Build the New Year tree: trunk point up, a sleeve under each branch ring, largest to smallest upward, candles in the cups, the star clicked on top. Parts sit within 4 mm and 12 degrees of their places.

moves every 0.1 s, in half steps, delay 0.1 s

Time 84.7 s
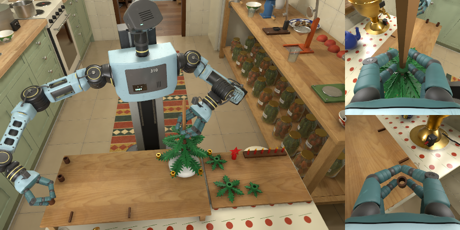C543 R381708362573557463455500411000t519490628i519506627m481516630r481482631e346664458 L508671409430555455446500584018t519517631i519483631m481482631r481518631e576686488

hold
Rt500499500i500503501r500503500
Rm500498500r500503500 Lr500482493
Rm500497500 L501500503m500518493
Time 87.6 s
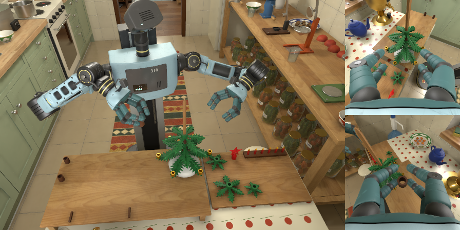C543 R474640399573558463455500411015t519484631i519516631m481517631r481483631e373652429 L545662428430556455446500584072t519544632i519456631m481456631r481544631e587678513

R621410553 L525500459
R613422545m500492498 L516502459
R602440536r500508498 L511506461
R577468520 L509524456501498498500
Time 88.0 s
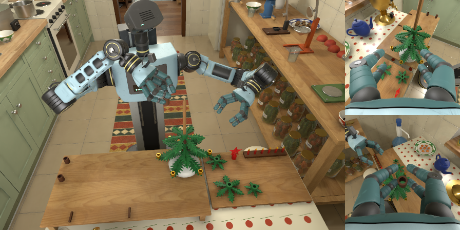C543 R497624408573558463455500411015t519484631i519516631m481517631r481483631e395638424 L551663421430556456446499584072t519544632i519456631m481456631r481544631e586678506

R552490506m500492497 L511550448
R525502498 L512584435
L512612424
Rm500492497r500509497 L513632423
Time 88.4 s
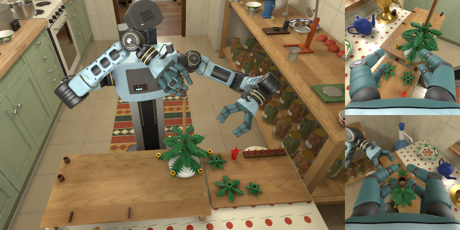C543 R508620411573558463455500411015t519484631i519516631m481516631r481483632e406633424 L553671411430556456446499584072t519544632i519456631m481456631r481544631e584681500

R497498501 L514642425499498497500
R497498501 L514646430
L513646433
Rr500510496 L505636441
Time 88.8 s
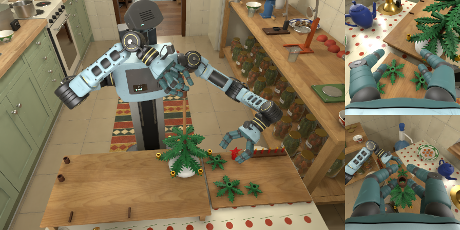C543 R509620410573557463455500411015t519484631i519516631m481516631r481483632e406633424 L556695398430556456446499584072t519544632i519456631m481456631r481544631e578688493

L496618450500496496500
L490588465
L488558479
Rm500491497 L491530491
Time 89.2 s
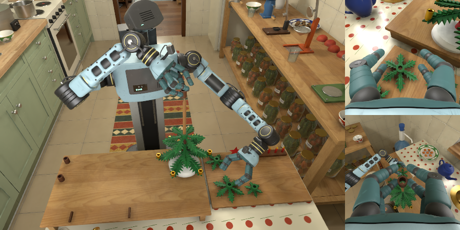C543 R509621410573557463455500411015t519484631i519516631m481517631r481484631e406633424 L556717388431557455446500584072t519544632i519456631m481456631r481544631e571692485

L495512498
hold
L497500501500500500500
hold
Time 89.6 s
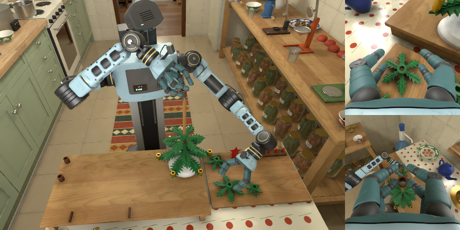C543 R509620410573557463455500411015t519484631i519516631m481517631r481484631e406633424 L556721386432557455445500583072t519544632i519456631m481456631r481544631e570693484

hold
Rm500490496
hold
Rr500510496
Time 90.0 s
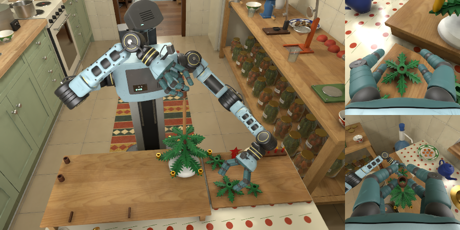C543 R509620410573557463455500411015t519484631i519516631m481516631r481483631e406633424 L555721386432557455445500583072t519544632i519456631m481456631r481544631e569693484

hold
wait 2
Rm500490497
R495500502 L496498500
R493500501
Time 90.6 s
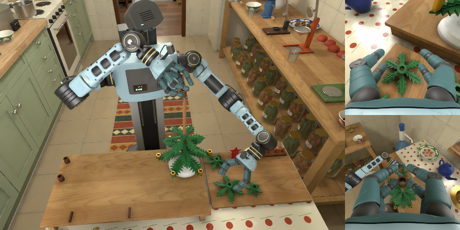C543 R509620410573557463455500411015t519484631i519516631m481517631r481484631e406633424 L555721386432557455445500583072t519544632i519456631m481456631r481544631e570693484

L495498502
hold
hold
Rm500489497
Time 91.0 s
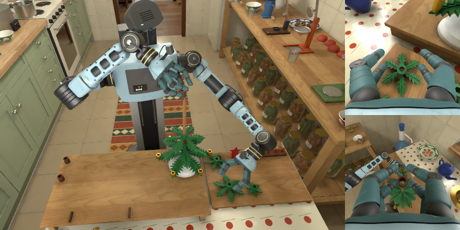C543 R508621410573557463455500411015t519484631i519516631m481517631r481484631e406634424 L555721386432557455445500583072t519544632i519456631m481456631r481544631e569693484

Rr500511496 Lt500498500i500503500m500504500r500497500
R501508503 L497512501t500489500i500511500m500512500r500488500
R506518501499500497500m500489496 L498530499i500511500m500512500
R506530501e494514495 L498536499t500489500i500511500m500512500r500488500
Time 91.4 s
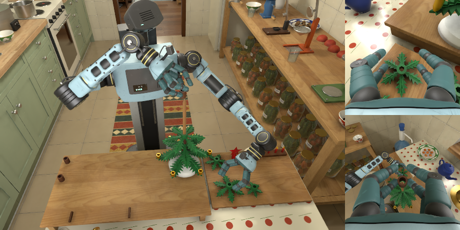C543 R508621410573557463455500411015t519484631i519516631m481517631r481484631e406634424 L555722386432557455445500583061t519538632i519461631m481462631r481539631e569693484

R503536499e487516494 L500532500t500488500i500512500m500512500r500488500
R500550500 L499518502t500488500i500512500m500512500r500488500
R499566497 Lt500487500i500513500m500512500r500488500
R500588496 Lt500494500i500506500m500505500r500494500
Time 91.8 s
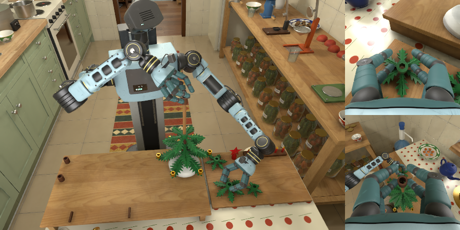C543 R510629410574556463455500411015t519484631i519516631m481516631r481484631e404637423 L555728386431557455445500584034t519524632i519474632m481475631r481525631e568694483

R500606496 Lt500495500i500506500m500505500r500494500
R498618499 L497498501t500494498i500508498m500507498r500493498
R497622501m500489496e474558495 Lt500498500i500504500m500503500r500497500
R497610503 L497490501i500502500m500502500r500498500
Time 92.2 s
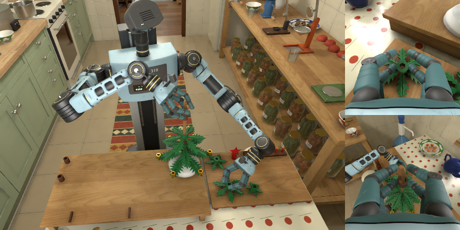C543 R510648409574556463455500411015t519484631i519516631m481516631r481484631e400647421 L555728386432557455445500583017t519516631i519483631m481481631r481519631e568694484

R497590503 L497478501t500502500m500502500r500498500
R497564503m500488495 L499464502t500501500m500503500r500497500
R498544504r500512496 L498454504
R498524504 L498454504m500504499r500496499
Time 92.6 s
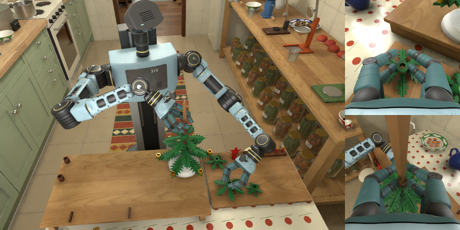C543 R510664409574556463455500411015t519484631i519516631m481516631r481483631e397655421 L555724386432557455445500583018t519517631i519483631m481481632r481519632e568694484

L498462504
L497476501m500504499r500495499
L497488501m500505499
Rm500489496 Lr500495498
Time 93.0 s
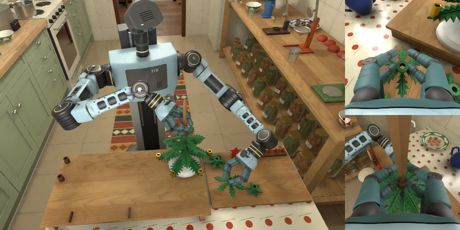C543 R510666409574556463455500411015t519484631i519516631m481516631r481483631e396657421 L555718386432557455445500583018t519517631i519483631m481481632r481519632e570693484

Lm500505498
Lr500495498
Lm500506498r500494498
hold
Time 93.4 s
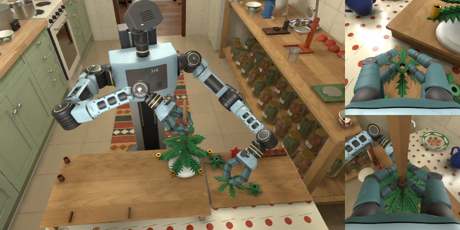C543 R510666409574556463455500411015t519484631i519516631m481516631r481483631e396657421 L555718386432557455445500583018t519517631i519483631m481481631r481519631e570693484

Rr500513495 Lm500506498
hold
Lm500507498r500493498
hold
Rt500496500i500504500m500492497r500510496 L499496502
Rt500484500i500516501m500506499r500496498 L498484505m500507498
R497498501t500474500i500526500m500521499r500482499 L499464508e511486505
Ri500523500m500525499r500477499 L498432514m500508498r500492498
